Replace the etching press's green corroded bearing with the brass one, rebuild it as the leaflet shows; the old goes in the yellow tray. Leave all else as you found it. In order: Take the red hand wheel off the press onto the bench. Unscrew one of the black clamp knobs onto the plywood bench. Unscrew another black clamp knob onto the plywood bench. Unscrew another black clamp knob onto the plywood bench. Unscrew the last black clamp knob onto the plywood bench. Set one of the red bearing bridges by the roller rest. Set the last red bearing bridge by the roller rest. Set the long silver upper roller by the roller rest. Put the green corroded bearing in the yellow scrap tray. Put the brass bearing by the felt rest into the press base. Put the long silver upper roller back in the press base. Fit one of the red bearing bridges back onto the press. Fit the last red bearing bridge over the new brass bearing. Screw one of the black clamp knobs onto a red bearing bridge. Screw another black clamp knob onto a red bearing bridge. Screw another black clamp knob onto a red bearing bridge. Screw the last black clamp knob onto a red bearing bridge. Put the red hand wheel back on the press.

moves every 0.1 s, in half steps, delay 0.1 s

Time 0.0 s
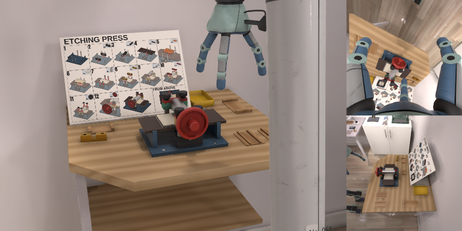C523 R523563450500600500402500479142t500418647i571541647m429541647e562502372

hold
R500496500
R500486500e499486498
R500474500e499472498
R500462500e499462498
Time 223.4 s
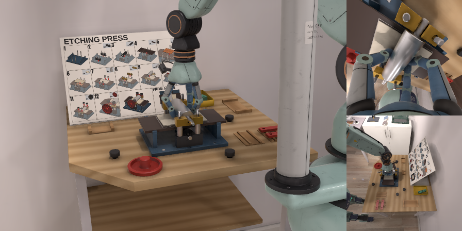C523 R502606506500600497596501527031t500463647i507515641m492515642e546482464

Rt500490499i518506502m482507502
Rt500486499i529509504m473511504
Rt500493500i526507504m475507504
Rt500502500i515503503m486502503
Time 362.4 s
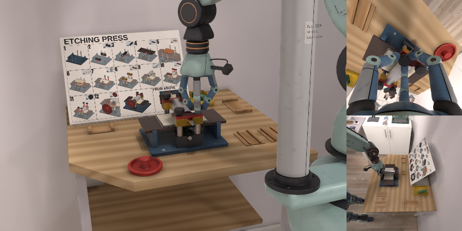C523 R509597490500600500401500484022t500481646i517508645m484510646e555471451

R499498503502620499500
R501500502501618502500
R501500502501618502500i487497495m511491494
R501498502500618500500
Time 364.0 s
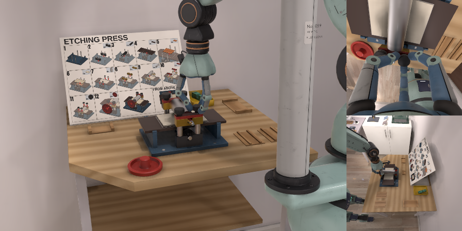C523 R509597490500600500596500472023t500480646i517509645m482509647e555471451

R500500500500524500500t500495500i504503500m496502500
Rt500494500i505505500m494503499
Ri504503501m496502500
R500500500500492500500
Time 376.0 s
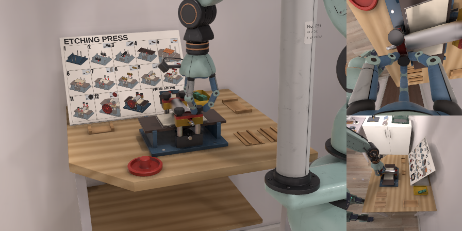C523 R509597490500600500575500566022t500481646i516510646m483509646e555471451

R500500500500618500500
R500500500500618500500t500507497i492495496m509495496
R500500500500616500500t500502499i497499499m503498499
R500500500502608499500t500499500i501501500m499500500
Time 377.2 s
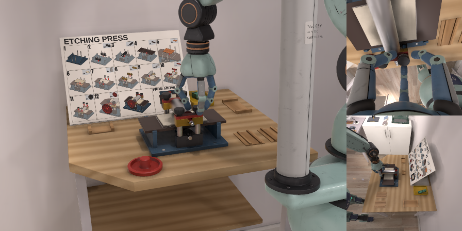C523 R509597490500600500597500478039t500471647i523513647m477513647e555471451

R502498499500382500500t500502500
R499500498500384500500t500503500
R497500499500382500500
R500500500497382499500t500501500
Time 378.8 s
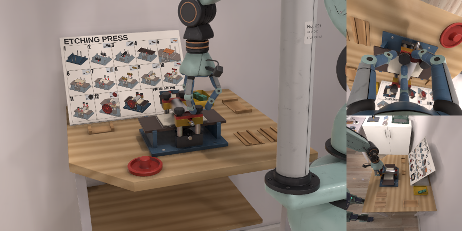C523 R509596490500600500406500467038t500473646i523513646m477513647e555471451

R500500500500382500500
R500500500500384500500
R500500500500382500500
R500502500500382500500
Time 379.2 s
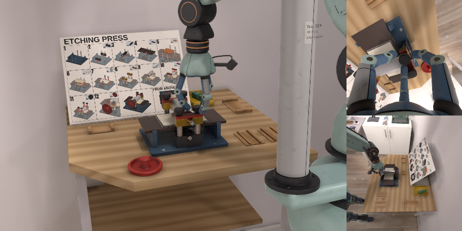C523 R509596490500600500457500410037t500473646i523513646m477513646e555471451

R499504498500382500500t500505500i496498500m504500500
R499506498499382498500m504500501
R500506500499390498500t500505500i496498500
R500504500500432500500t500505500i496498500m504498500
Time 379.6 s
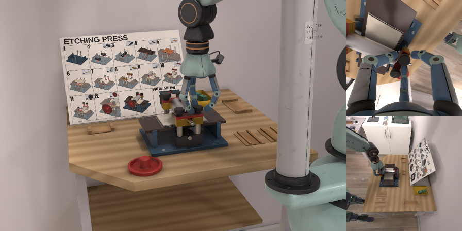C523 R509597490501600500543500410030t500477646i520512646m480511647e554471451

R500500500500476500500t500501499i498499499
Rt500507497i490494496m510494495
Rt500513494i484491491m517490491
R500500500501508502500t500511496i486492493m515492492
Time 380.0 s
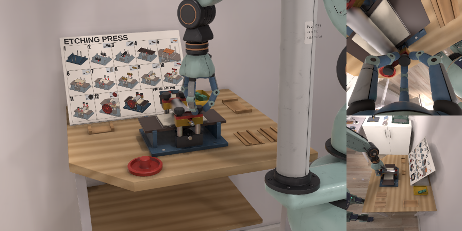C523 R509597490501600500561500420023t500481646i517509646m483510646e554471451

R500500500501550502500t500512495i485492492m516491491
R500498500500594500500
R500498500500610500500t500512494i483492491m517489490
R500500500500614500500t500514493i481491489m519488488
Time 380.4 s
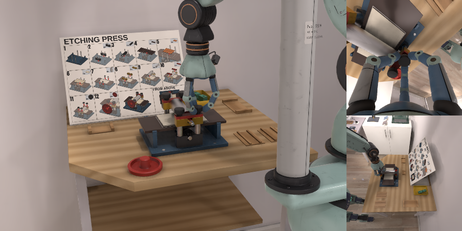C523 R509597490500600500517500401021t500482646i517508645m484510646e555471451

R500498500500616500500t500516492i478490488m521486487
R500500500500616500500i476491486m519483486
R500500500501616497500i475493486
R500498500501616497500i476493487
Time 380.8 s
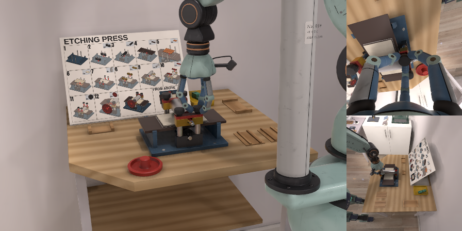C523 R509597490500600500427500431021t500482645i517508645m485510646e555471451

R500498500500616500500
R501498502500616500500
R499498503500616500500
R498498501500616500500t500514492i477495488m517484488
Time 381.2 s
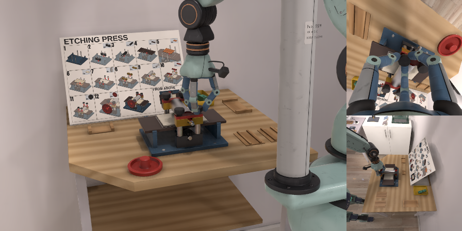C523 R509598490500600500400500502021t500482645i518506645m486512646e555471452

R500498500502616499500t500516492i473497487m517481487
R500498500502610499500i472499486m515479487
R498498501500568500500i471501486m513476487
R499498503500526500500t501517491i471503487m510472487
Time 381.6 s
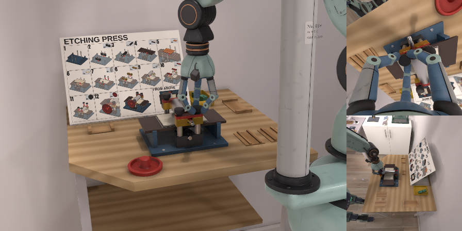C523 R509597490500600500432500573021t500482646i518501644m491517645e554471451

R502498504500506500500t501517491i474506489m510470486
Rt501517491i474508489m510469486
Rt501513494i480504492m509476490
Rt500505498i494501498m504494498
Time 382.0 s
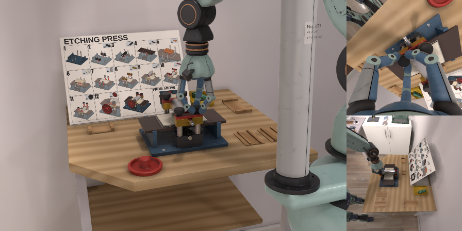C523 R509597489500600500435500576020t500482646i517501644m490517645e555471451

Rt500499500i501500500m499501500
Rt500497500i503502500m497501500
R502500504t500495500i503503500m495502500
Rt500493500i505508500m490501500
Ri506509501m490497501
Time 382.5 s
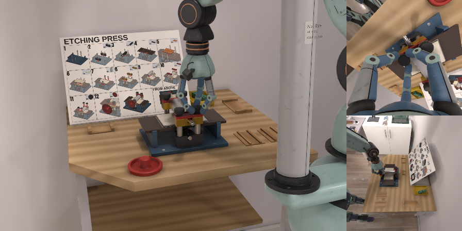C523 R509597490500600500436500577030t500476646i521501644m485519645e555471451

Rt500497500i504515502m492496501
Ri504515503m496496501
Ri505516503
Ri506514503m499499500
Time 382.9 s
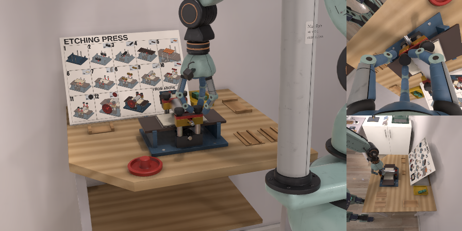C523 R510597490500600500435500576035t500473646i521510645m477515646e555471451

Rt500500501i506514503m499499500
Ri507514503
R496502502t500499500i509514503m499500500
R496490502t500499500
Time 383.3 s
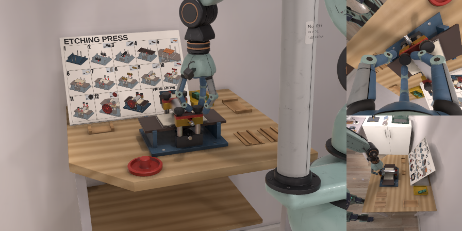C523 R510597490500600500436500576038t500473647i520517646m477514646e555471451

R494474496500492500500i509509502
R479464483500462500500i508502502
R461464468500432500500i506498501
R438480452499412498500i499492500
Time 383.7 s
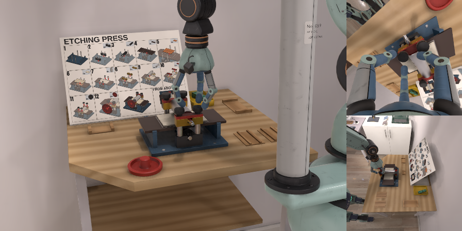C523 R505590487500600500417500556047t500472647i530524648m476514646e556469447

R421498440499406498500i495491499
R414518434500408500500i494492498
R415534436498412501500
R422550442498416501500
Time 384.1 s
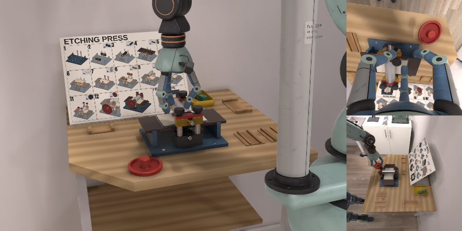C523 R487593473501600500401501489041t500472647i525515647m476514646e545473445

R432564448498420501500
R447576458499430503500
R462580471499442503500
R479564483498458501500
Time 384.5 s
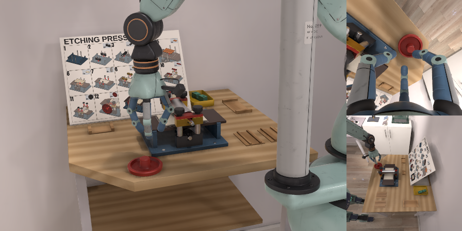C523 R475609463501600500421501439040t500472647i524515646m476514646e531482445

R492542493500476500500
R499520498501490502500
hold
R501500502
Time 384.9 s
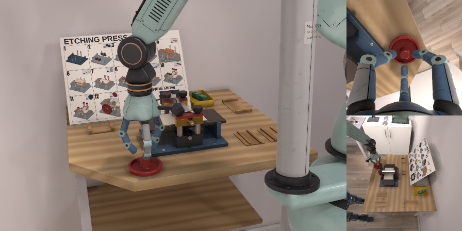C523 R474615462501600500428501430040t500472647i524515646m476514646e527486445

R500500500500500500500
R500502500
R498508501
R498516501
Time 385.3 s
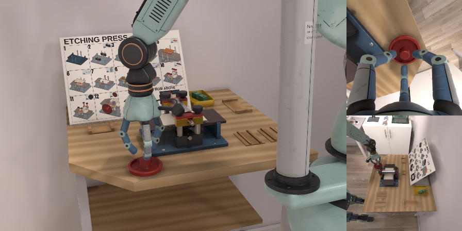C523 R473615462500600500428501430040t500472647i524515646m476514646e527486446

R497524499
R496530497499500503500
R497524499
R500516500500500500500
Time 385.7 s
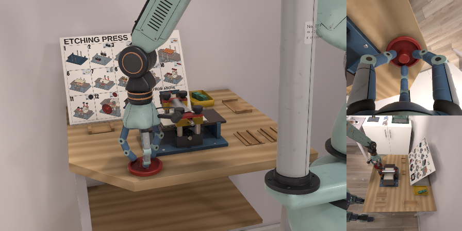C523 R473621462500600500428500430040t500472647i524515646m476514646e524489447

R500508500
hold
hold
Rt500512500i490494500m510494500
hold
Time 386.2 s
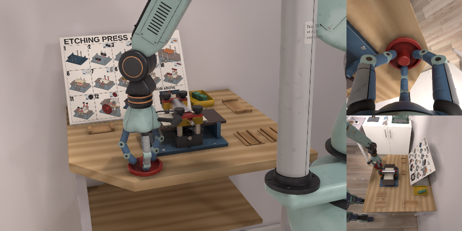C523 R473622462500600500428500430036t500474647i523514647m478513647e524490447

Rt500503500i498498500m502499500
Rt500506497i492495496m508495496
Rt500515491i481488488m518489488
Rt500524486i471483479m528483479
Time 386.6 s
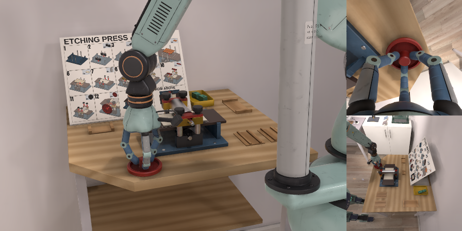C523 R473622462500600500428500430022t500481646i517510646m485509645e523490447

Rt500518490i478487485m521488486
Rt500516492i481488488m518490489
hold
hold
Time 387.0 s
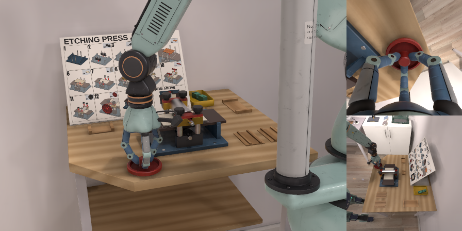C523 R473622462500600500428500430019t500482645i516510645m486508644e523490447

R502490499503494496500
R506480499507488492500
R519472498517474481500
R531470496528458469500
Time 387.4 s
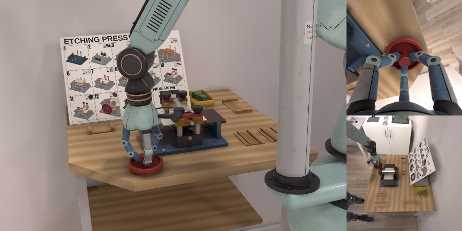C523 R476617462509599510440514421019t500482645i516510645m486508644e524488444

R539472497535450462500t500518491i478486486m521488487
R540476497540448457500t500520489i475484483m523487484
R542482496543446455500t500523487i473483480m526485481
R542486496546446456500
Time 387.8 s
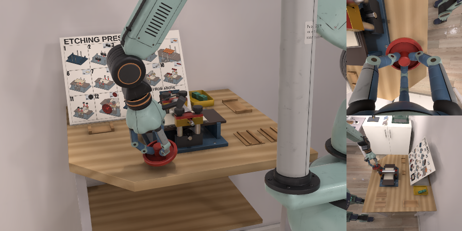C523 R485613463526587541478547414019t500482645i516510645m486508644e520488433

R540490495544448457500
R541492494546448456500
R542494496547448458500
R540496497547448458500
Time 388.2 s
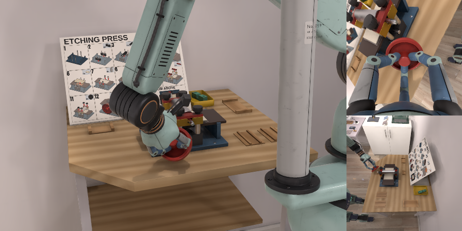C523 R494610463526558577528572436019t500482645i516510645m486508644e513494422

R541496498546448456500
R542494500544450457500
R542492500545450459500
R542492500545450459500
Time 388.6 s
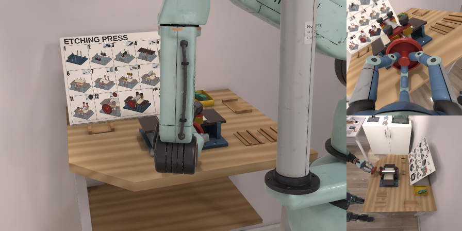C523 R503607463500519598572568487019t500482645i516510645m486508644e504507411

R539494499538452464500
R534496502530460470500
R520496515521474479500
R507498525512484488500
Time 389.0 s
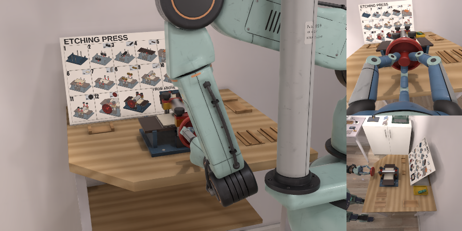C523 R508606465476501597583552520019t500482645i516510645m486508644e498522409

R499498531506494495500
R496498529i473482480
R497500517
hold
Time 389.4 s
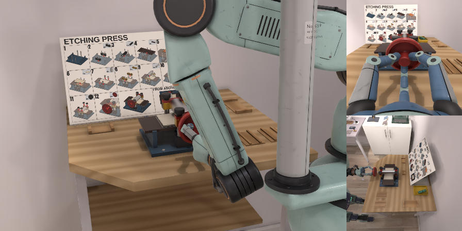C523 R508606470474500597584550522019t500482645i516510645m486508644e497523417

hold
R498498505
R497498512497502499500
R496498515
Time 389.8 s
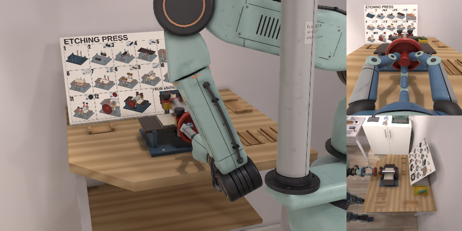C523 R507606472475501597584550521019t500482645i516510645m486508644e498522419

R496498515
R497500512
R496500511
R497500508
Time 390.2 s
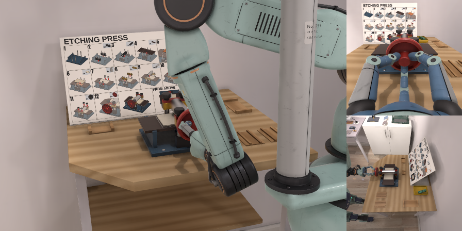C523 R506606474475501597584550521019t500482645i516510645m486508644e498522422

Ri473481480m525486483
hold
hold
R499498503
